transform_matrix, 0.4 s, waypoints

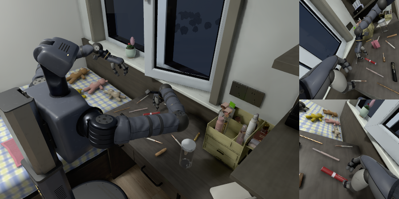R 617 -51 70, -7 6 -100, 65 76 0, 32, tips 15 23 125, 23 70 126, 7 71 125, -10 39 65, -21 38 58. L 559 201 253, 13 -22 -97, -48 84 -25, 35, tips 15 -22 125, 23 -71 125, 6 -71 125, -10 -40 66, -21 -39 60. Base. Camera -239 -703 880, 63 52 -57, 64 -77 0
right matrix: -0.758 0.649 -0.068 0.617 0.646 0.761 0.060 -0.051 0.090 0.001 -0.996 0.070; gripper: 0.032; thumb: 0.015 0.023 0.125; index: 0.023 0.070 0.126; middle: 0.007 0.071 0.125; ring: -0.010 0.039 0.065; little: -0.021 0.038 0.058
left matrix: -0.867 -0.482 0.127 0.559 -0.498 0.839 -0.218 0.201 -0.002 -0.252 -0.968 0.253; gripper: 0.035; thumb: 0.015 -0.022 0.125; index: 0.023 -0.071 0.125; middle: 0.006 -0.071 0.125; ring: -0.010 -0.040 0.066; little: -0.021 -0.039 0.060
base: 0.000 0.000 0.000

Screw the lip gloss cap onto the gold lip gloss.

right matrix: -0.758 0.648 -0.070 0.617 0.646 0.761 0.059 -0.051 0.092 0.000 -0.996 0.085; gripper: 0.033; ring: -0.010 0.040 0.066; little: -0.021 0.039 0.059
left middle: 0.006 -0.072 0.125
